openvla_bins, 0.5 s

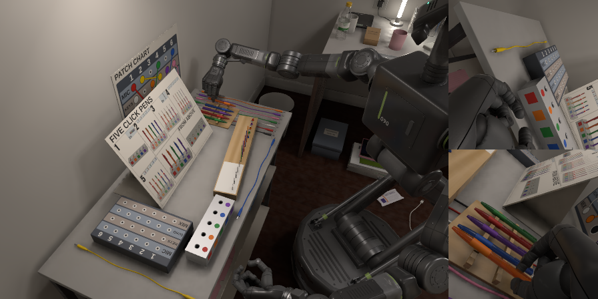R -44 -226 1482, -9 84 54, -38 47 -80, 0, tips 15 36 124, 16 58 125, 6 43 70, -10 40 62, -21 39 56. L 55 307 905, -36 -64 68, 87 -50 0, 4, tips 17 -33 107, 18 -61 108, 6 -43 75, -10 -40 66, -21 -39 60. Base. Camera 1695, 0 -71 -70

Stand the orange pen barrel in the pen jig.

127 128 71 142 106 151 0 128 128 128 128 128 128 128 128 126 128 129 127 128 129 126 128 128 128 128 128 128 11 128 128 128 128 128 128 128 128 128 128 128 128 128 128 128 128 128 128
